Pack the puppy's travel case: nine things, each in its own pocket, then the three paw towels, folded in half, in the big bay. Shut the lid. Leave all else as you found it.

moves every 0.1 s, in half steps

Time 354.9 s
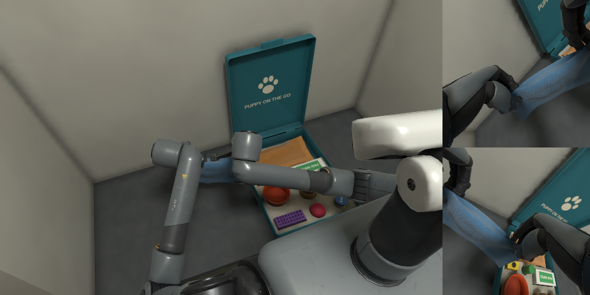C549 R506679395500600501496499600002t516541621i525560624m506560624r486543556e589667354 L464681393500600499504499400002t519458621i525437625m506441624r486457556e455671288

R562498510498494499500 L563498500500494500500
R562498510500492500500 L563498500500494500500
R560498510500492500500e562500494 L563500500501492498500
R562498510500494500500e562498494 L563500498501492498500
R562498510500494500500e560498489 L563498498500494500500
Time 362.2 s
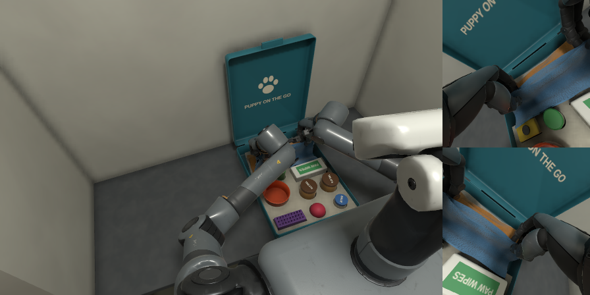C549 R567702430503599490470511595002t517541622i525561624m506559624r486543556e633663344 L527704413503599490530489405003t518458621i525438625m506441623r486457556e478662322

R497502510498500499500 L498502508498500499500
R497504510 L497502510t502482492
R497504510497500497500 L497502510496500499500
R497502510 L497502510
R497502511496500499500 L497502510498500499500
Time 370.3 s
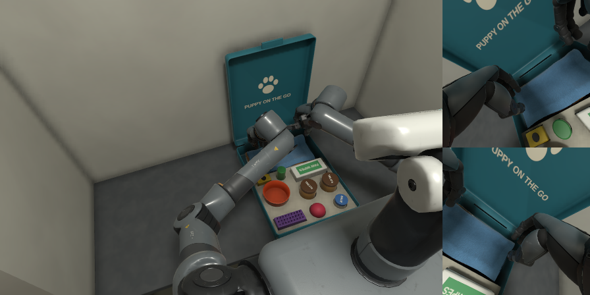C549 R565690435503600493470508595026t516526624i525568624m506568624r487540566e631659350 L526694417503600492530491405026t517474624i525432625m506432625r487460567e475656327

R503490490502500501500 L503490490506500502500
L501494496
hold
hold
hold
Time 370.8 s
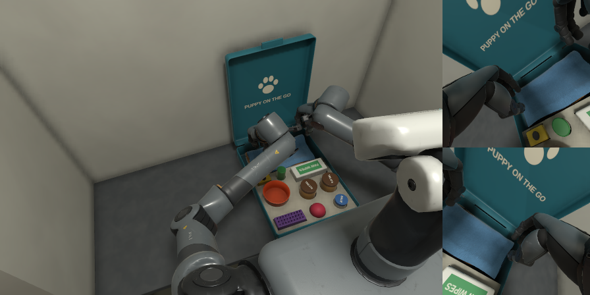C549 R565689434503600493470507595026t516526624i525568624m506568624r487540566e632659349 L526693416502600494530494405026t517474624i525432625m506432625r487460567e474656326

hold
R500498500 L501498498
R500488500e503484503 L501488498e500490500
R500474500e504468501 L500474500e500472500
R500458500e500458500 L500460500e500460500
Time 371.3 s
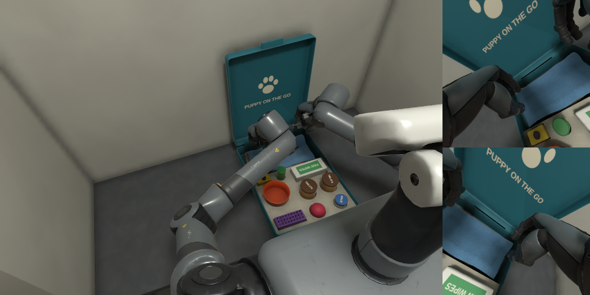C549 R565686434503600493470507595026t516526624i525568624m506568624r487540566e633656350 L527690416502600494530494405026t517474624i525432625m506432625r487460567e474654326

R501452498e500456500 L498452499e500456500
R501450498e499456502 L500450500e499456502
R500456500e499458502 L500456500e499458502
R499470502e499462498 L500470500e501462498
R500488500e499478498 L500488500
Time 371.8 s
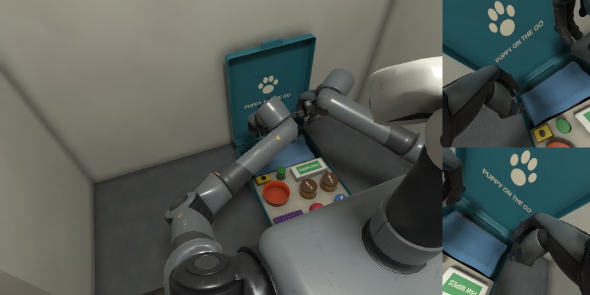C549 R565674434503600493470507595026t516526624i525568624m506568624r487540566e633644350 L527678416502600494530494405026t517474624i525432625m506432625r487460567e474642326

hold
hold
hold
hold
R500498500 B499500500
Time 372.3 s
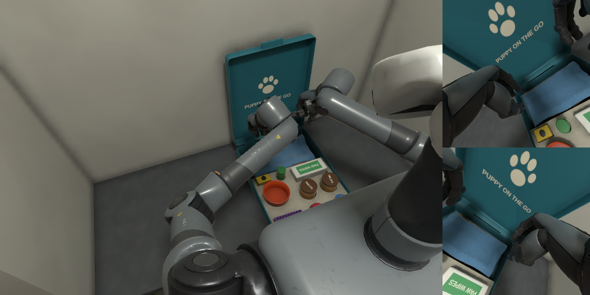C549 R565674434503600493470507595026t516526624i525568624m506568624r487540566e633644350 L527678416502600494530494405026t517474624i525432625m506432625r487460567e474641326

B492500500
B478500500
B463500500
B451500500
B445500500
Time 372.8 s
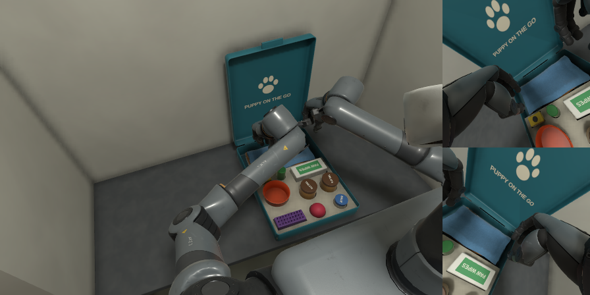C549 R570675422503600493470508595026t516526624i525568624m506568624r487540566e637644336 L531678404503600493530493405026t517474624i525432625m506432625r487460567e479641312

B444500500
B449500500
B458500500
B471500500
B487500501
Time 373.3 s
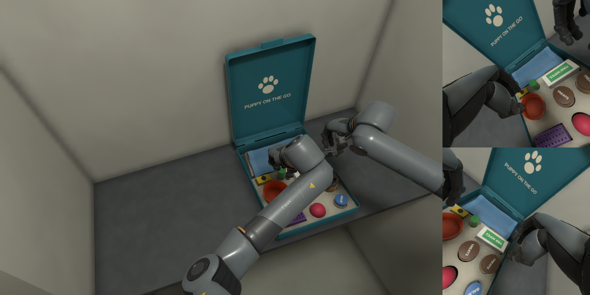C549 R579673396502600494470507595026t516526624i525568624m506568624r487540566e646644312 L540677378502600494530494405026t517474624i525432625m506432625r487460567e487641289

hold
hold
hold
hold
hold
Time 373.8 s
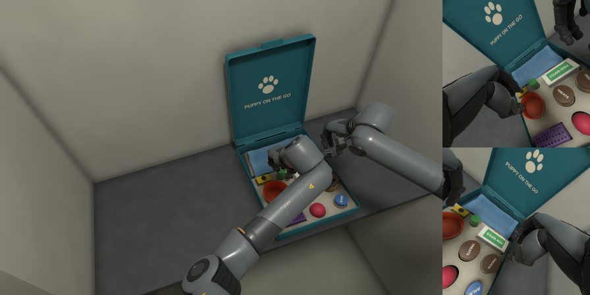C549 R578674397503600493469507595026t516526624i525568624m506568624r487540566e646644312 L539678379502600494530493405026t517474624i525432625m506432625r487460567e487641288

hold
hold
hold
Ri500501500
Rt500493501i501509502m500505501r500499503
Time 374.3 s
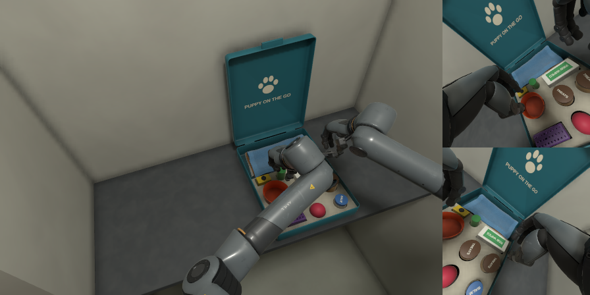C549 R578674396503600493469507595026t516526624i525569624m506568624r487540566e646644312 L540678378502600494530494405026t517474624i525432625m506432625r487460567e487641288

Rt500480502i502522503m500516503r501497519
Rt500469500i503528501m500524503r499519545
Rt500469497i502525497m500528500r496552551
Ri502517496m500523498r495566533
Rm500516497r496549509
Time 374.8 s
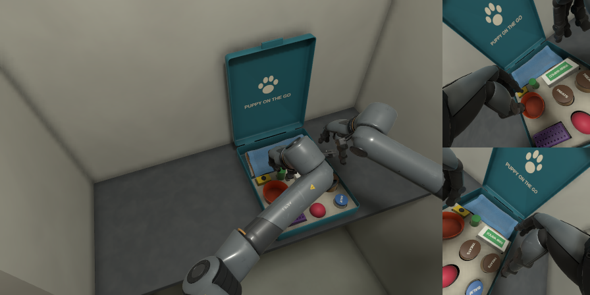C549 R578674396503600493469507595093t516491623i528600625m506599627r484583623e646644312 L540678378502600494530494405026t517474624i525432625m506432625r487460567e487641288

Rr498519499
Rr499508498
R498496499t500503501i499495501m500496500r500497499 L498500499
R498490501502500501500t500509502i499489502m500490500r501491499 L495500496
R494482505504500501500t500511502i499489501m500488500r501488500 L490500493
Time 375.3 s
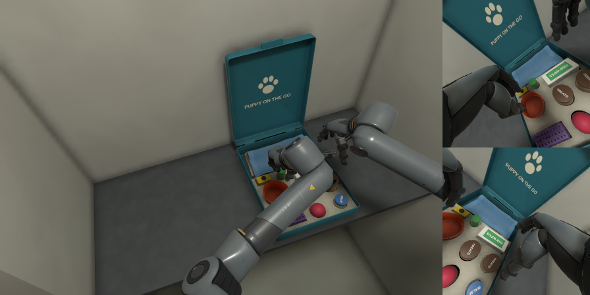C549 R578673396502600494469507595094t516491623i528600625m506602625r483600621e646644312 L539678378502600494530494405026t517474624i525432625m506432625r487460567e487641288

R490472505506500502500t500511501i499489500m500488500r501488500 L486500492
R488462507508500502500t500511500i499490500m500488500r501487500 L481502488
R485454508510500503500t500509500i499490500m500488500r501488500 L475502484502500501500
R483444509510500503500t500509500i499490500m500488500r501488500 L472502483
R478436510511500503500t500509500i499490500m500488500r501488500 L468502480
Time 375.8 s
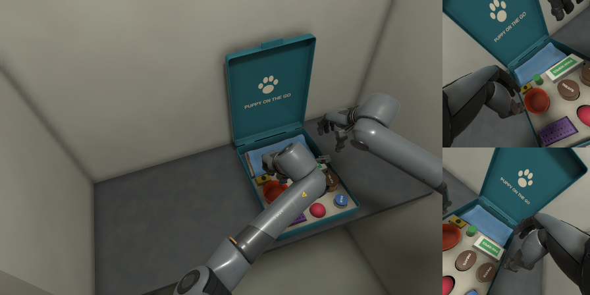C549 R575663398500600500469500595062t517506624i527585625m506585625r484582621e644642315 L535678375502600495530495405026t517474624i525432625m506432625r487460567e482644284

R478428512513500504500t500508500i499489500m500488500r501490500 L465504477502500501500
R475422513515500505500t500508500i499493500m500495500r500495500 L460504473
R473418515517500505500t500509500i499494500m500495500r500497500 L458504473
R472418517517502505500t500500499i500497499m500498499 L458504473501500502500e463502470
R471420521515502506500t501507498i499492498m500494499 L458504473
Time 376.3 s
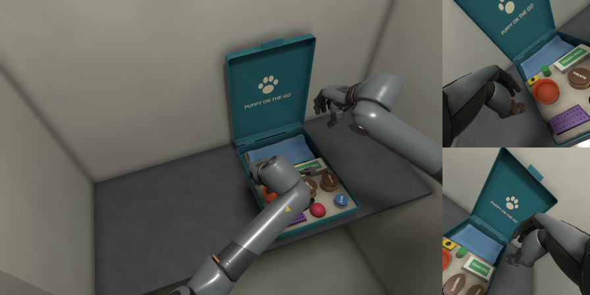C549 R568640403496599516470483594036t517519624i526571625m506572625r485571621e640638321 L523679367502600497530496405026t517474624i525432625m506432625r487460567e473646275

R470424524515500506500t500504500i500498500m500498500 L458504473
R468428530515500505500t501508499i500497500m500499500 L458502473500500500500
R464434535513500504500t500499501i500502501 L460502473502500501500
R461438540511500503500t500501500i500502500m500501500 L460504473
R459442546510500503500 L457504475501500502500
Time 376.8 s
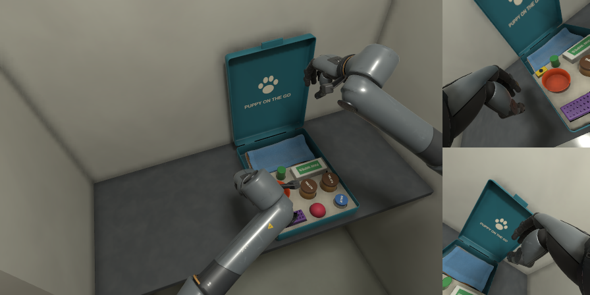C549 R558621412491596528472471591030t517523624i526569625m506570624r485570621e631631331 L512680360501600498530498405026t517474624i525432625m506432625r487460567e464647265

R459446553510500503500t500501500 L457504475
R458450556510500503500 L458504473
R458454556510500503500 L460504473502500501500e470492462
R459456554508500502500 L462504474e471490464
R462460549508500502500 L465502477
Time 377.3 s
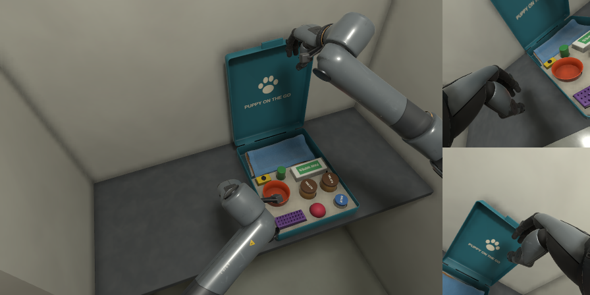C549 R548608426489593534472464589030t517524624i526570625m506570624r485570621e617620340 L502681353500600499530499405026t517474624i525432625m506432625r487460567e456646254

R466466544508500502500 L470502481
R472472538508500502500 L474502484502500501500
R480476532506500502500 L479502485
R482480524504500501500 L483500489
R486484519504500501500 L488500492
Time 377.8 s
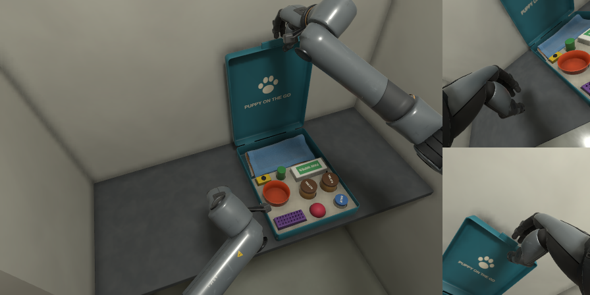C549 R539599437488591539473459587030t517524624i526570625m506570624r485570621e607612343 L494681348500600500530500405026t517474624i525432625m506432625r487460567e453644247

R492490512 L492502493
hold
L500500500
hold
R500500500
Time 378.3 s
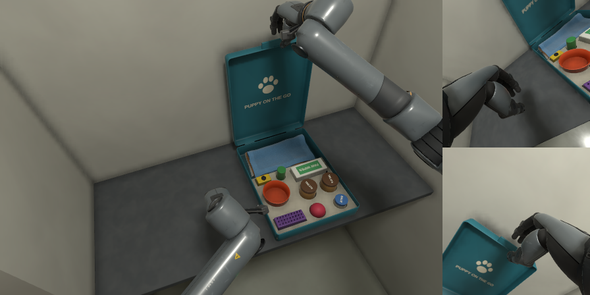C549 R538598438488591540473458587030t517524624i526570625m506570624r485570621e606611343 L493682348500600500530500405026t517474624i525432625m506432625r487460567e452644246

R499500502t500503500i500497500m500497500r500497500
R496502505t500505499m500499500
R496504507t500501500i500499500r500499500
R497504510t500504500i500498500m500499500r500499500
R497502510t501511497i500494498m500497499
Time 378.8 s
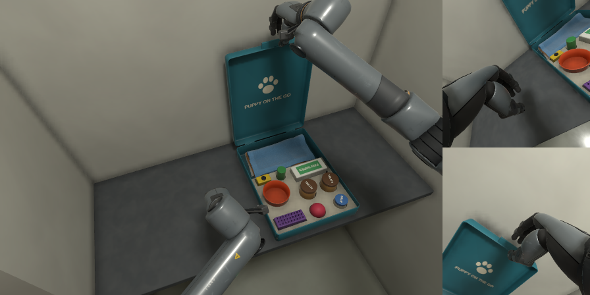C549 R537599440488591540473458587025t517527623i525568625m506569624r486568621e605610343 L493682348500600500530500405026t517474624i525432625m506432625r487460567e452644246

R497504510t499500500i500499500m500500501
R497504510t499496501m500500501
R497502510
R495502509m500499500
R495504509
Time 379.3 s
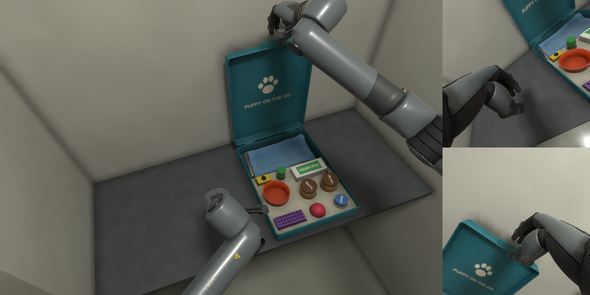C549 R536599443488591540473458587024t516527624i525567624m506568625r486567621e603609343 L493682348500600500530500405026t517474624i525432625m506432625r487460567e452644246

R497504510
R497504510
R497504510
R495504509
R497502510
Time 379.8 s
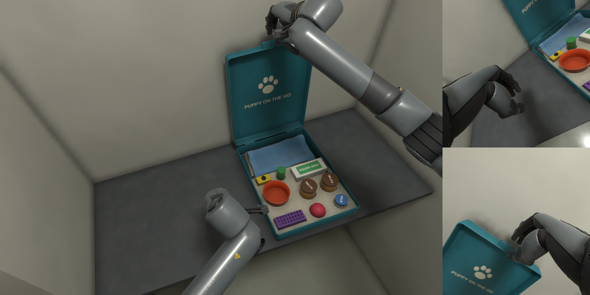C549 R535601445488591540473458587024t516526624i525567624m506567625r486567621e601608344 L493682348500600500530500405026t517474624i525432625m506432625r487460567e452644246

R497502510
R495504509
R495506509
R497506510
R497504510
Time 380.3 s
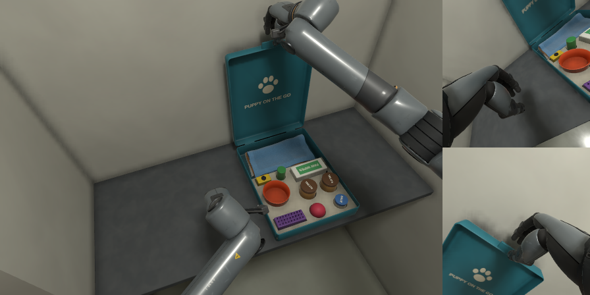C549 R534602448488591540473458587024t516526624i525567624m506567625r486567621e598606344 L493682348500600500530500405026t517474624i525432625m506432625r487460567e452644246

R497502510
R497504510
R498508508
R496510505
R496510505
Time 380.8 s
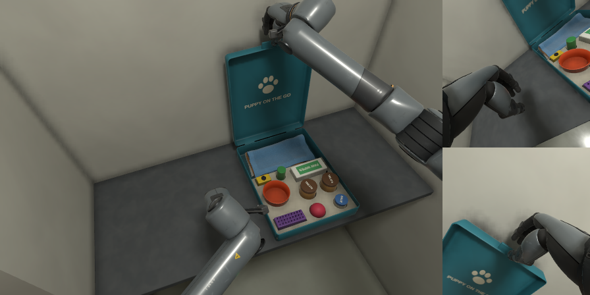C549 R533604450488591540473458587024t516526624i525567624m506567625r486567621e596605343 L493682348500600500530500405026t517474624i525432625m506432625r487460567e452644246

R499510504
R499510502
R500512500
R500512500
R499512502
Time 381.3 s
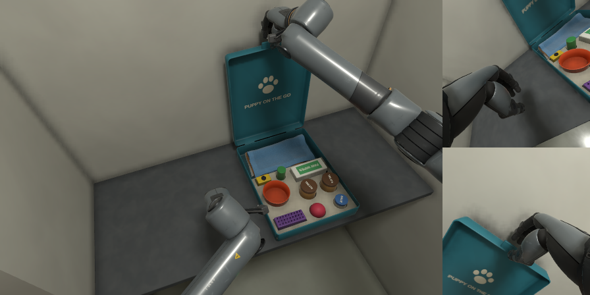C549 R533607451488591540473458587024t516526624i525567624m506567625r486567621e596606343 L493682348500600500530500405026t517474624i525432625m506432625r487460567e452644246

R499512502
R500510500e511502499
R501510498e510502501
R502510501
R500512500
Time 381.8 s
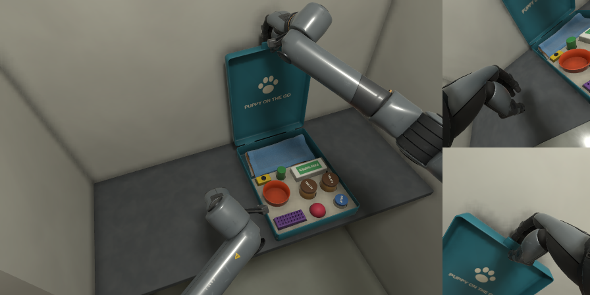C549 R533610451488591540473458587024t516526624i525567624m506567625r486567621e597607343 L493682348500600500530500405026t517474624i525432625m506432625r487460567e452644246

R500508500
R498504499
hold
hold
hold
R501500498
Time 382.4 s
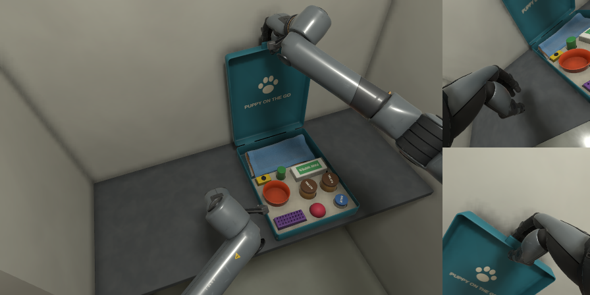C549 R533611451488591540473458587024t516526624i525567624m506567625r486567621e597608343 L493682348500600500530500405026t517474624i525432625m506432625r487460567e452644246

R501500496
R504500493
R505500489
R505500489
R503498489
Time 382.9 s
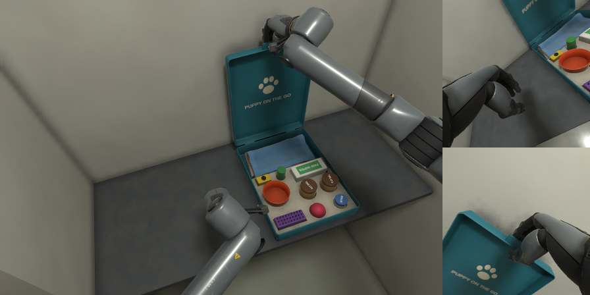C549 R533611449488591540473458587024t516526624i525567625m506567625r486568621e599610343 L493682348500600500530500405026t517474624i525432625m506432625r487460567e452644246

R503498489
R503500489
R503500489r500499500
R503500489
R503500489
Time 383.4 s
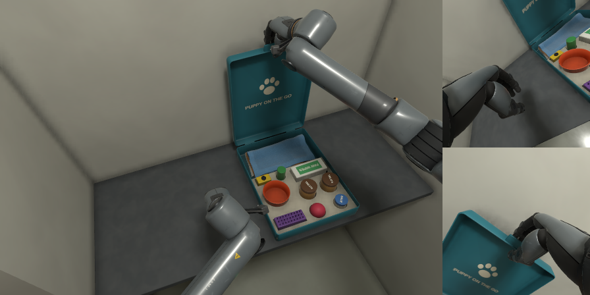C549 R534611446488591540473458587024t516526624i525567625m506567625r486568621e602612343 L493682348500600500530500405026t517474624i525432625m506432625r487460567e452644246

R503498489
R503498489
R503500489
R505500489
R503500489
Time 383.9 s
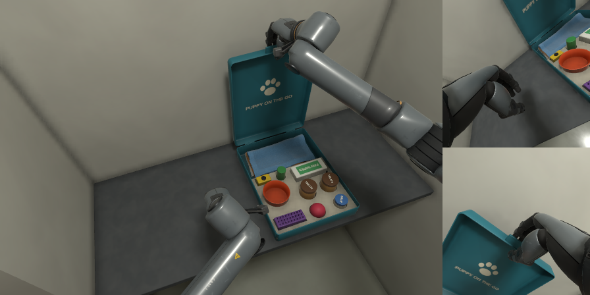C549 R535611443488591540473458587024t516526624i525567625m506567625r486568621e605614342 L493682348500600500530500405026t517474624i525432625m506432625r487460567e452644246

R503500489r500498499
R503500489
R503500489t500504500i500496500m500496500r500499500
R503498489t501507498i500497499m500498499
R503498489t502516496i499493498m500495498r500499500
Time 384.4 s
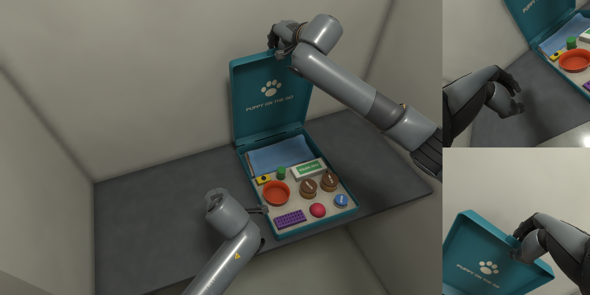C549 R536611440488591540473458587017t517531623i525564624m506565624r486567621e607616342 L493682348500600500530500405026t517474624i525432625m506432625r487460567e452644246

R503500489t502522492i499489496m500494497r500497499
R503500489t502519493i499489497r500497499
R503498489t501509496i500494498
R503498489t501505499i500494499m500497500
R503498489t500503499i500495499
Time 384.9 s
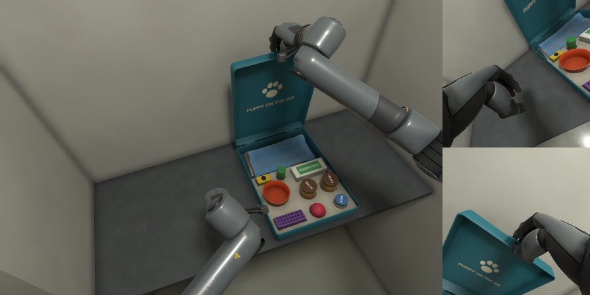C549 R537611437488591540473458587003t518542620i525560623m506561623r486564620e609618341 L493682348500600500530500405026t517474624i525432625m506432625r487460567e452644246

R503498489t500502500m500498500
R503500489t500500501i500497500r500501501
R503500489t500498501i500499500m500499500
R503500489t500496501i500500501m500500501
R503500489t500497501
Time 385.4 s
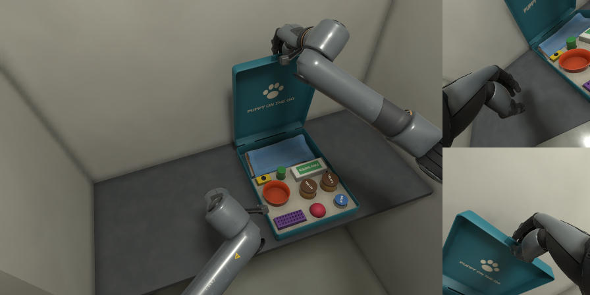C549 R538611434488591540473458587006t517538622i525561624m506561624r486565621e611620340 L493682348500600500530500405026t517474624i525432625m506432625r487460567e452644246

R503502489499500502500t500497501
R503502489t499493502i500503500m500502500r500498500
R503502489500500500500
R502500492i500503500r500499500
Rt500498500i500501500
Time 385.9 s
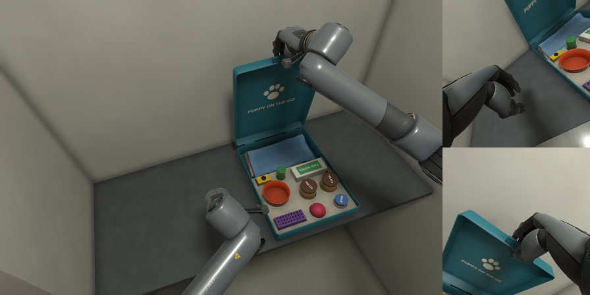C549 R539611432487591540473458586016t517531624i525564625m506563625r486564621e613621340 L493682348500600500530500405026t517474624i525432625m506432625r487460567e452644246

hold
R501500498i500499500
R502500494
R503500490
R503500489
R503502489
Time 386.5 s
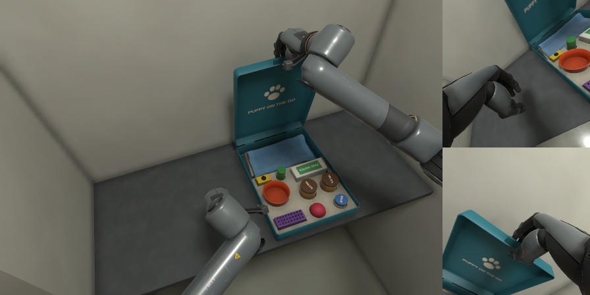C549 R539611430487591540473458587016t517531624i525563625m506563625r486564621e614622339 L493682348500600500530500405026t517474624i525432625m506432625r487460567e452644246

R503500489
R503500489
R503502490
R502502488
R503502489
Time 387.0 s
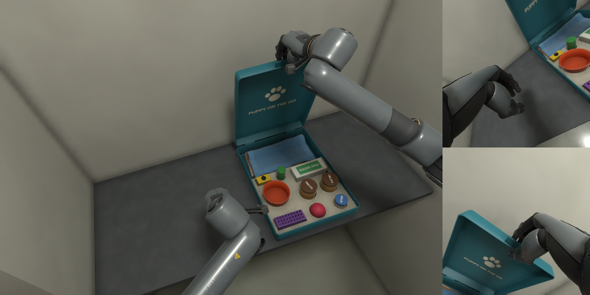C549 R540612427487591540473458587016t517531624i525563625m506563625r486564621e615624338 L493682348500600500530500405026t517474624i525432625m506432625r487460567e452644246

R503502489
R503502489
R503502490
R503502490
R503502489
